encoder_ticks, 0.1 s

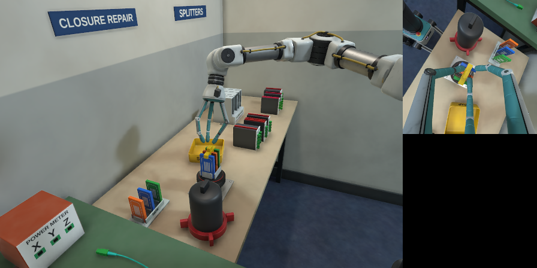R joints 104 49 -99 91 116 -74 39, 634 -194 235, 0 41 -91, 100 -1 -1, 30, tips 0 -21 199, 19 10 199, -18 11 199. Torso joints 351. Base. Camera 298 510 669, 41 -79 -46, -90 -43 -6
3228,2609,924,3086,3369,1204,2494,30,0,-21,199,19,10,199,-18,11,199,351,0,0,2048

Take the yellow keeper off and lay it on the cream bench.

3223,2610,924,3075,3365,1202,2483,30,0,-22,199,18,10,200,-18,11,199,351,0,0,2048
